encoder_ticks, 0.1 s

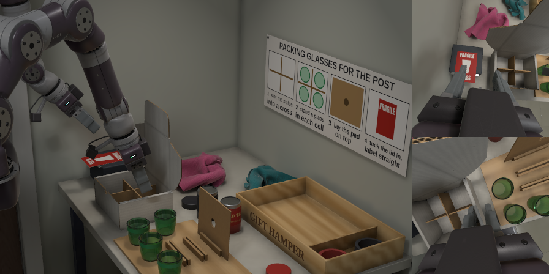R joints -32 41 30 86 -54 15 94, 476 12 120, 31 -5 -95, -19 -98 -1, 22. L joints 23 5 56 109 -36 -32 10, 438 274 205, 65 -7 -75, -9 -100 1, 57. Torso joints 854. Base. Camera -139 -1389 838, 46 81 -36, 87 -49 1
1688,2516,2384,3027,1439,2220,3115,22,2311,2101,2680,3293,1635,1680,2160,57,854,0,0,2048

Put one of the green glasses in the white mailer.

1766,2465,2480,3001,1354,2210,3194,22,2313,2101,2680,3294,1634,1680,2160,57,854,0,0,2048
